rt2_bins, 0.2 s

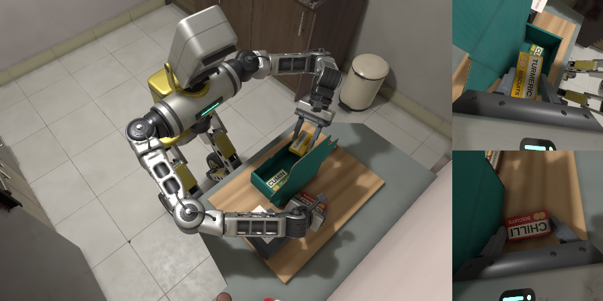R 527 65 32, -13 70 -70, 99 17 -1, 89. L 383 163 163, 18 -58 -79, -98 -20 -8, 48. Base. Camera 657 -406 1025, -41 35 -84, 68 73 -3

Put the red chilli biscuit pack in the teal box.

0 129 128 131 128 128 128 53 128 103 102 132 134 114 149 128 128 128
